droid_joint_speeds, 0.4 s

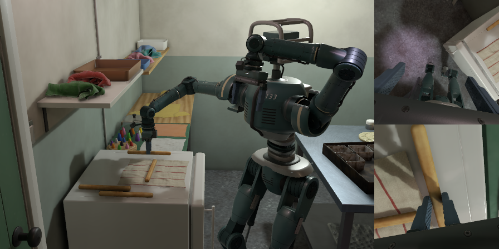R joints 49 87 -68 95 86 -71 49, 367 -515 38, 1 0 -100, -65 -76 -1, 20. L joints 154 38 -111 109 -46 92 -116, 344 142 432, 17 0 -99, 0 -100 0, 110. Torso joints 436. Base. Camera 1245 1020 773, -56 -76 -32, -81 59 0

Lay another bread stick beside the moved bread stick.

[0.07, 0.07, 0.09, 0.13, 0.03, -0.15, -0.15, 0.82, 0.00, 0.00, 0.00, 0.00, 0.00, 0.00, 0.00, 0.00, 0.000, 0.000, 0.000, 0.000]
